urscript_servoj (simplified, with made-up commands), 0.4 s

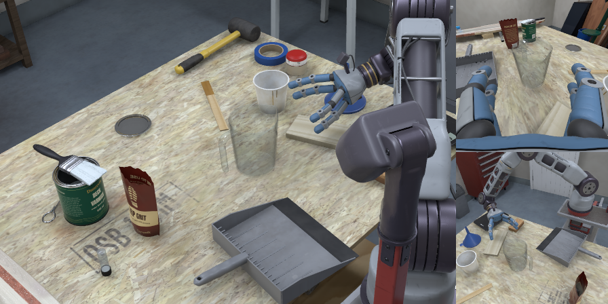R joints 53 52 90 60 90 -56, 783 -287 148, 46 83 -31, 87 -49 0, 126, tips 18 -74 146, 18 74 147, -18 74 147, -18 -74 147. Torso joints 385. Camera -113 767 1129, 58 -52 -63, -70 -71 -7
servoj([0.9228, 0.9036, 1.5699, 1.0558, 1.5669, -0.9691])
rq_move(0)
set_thumb([0.018, -0.074, 0.146])
set_index([0.018, 0.074, 0.147])
set_middle([-0.018, 0.074, 0.147])
set_ring([-0.018, -0.074, 0.147])
set_torso([0.385])

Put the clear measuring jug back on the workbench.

halt
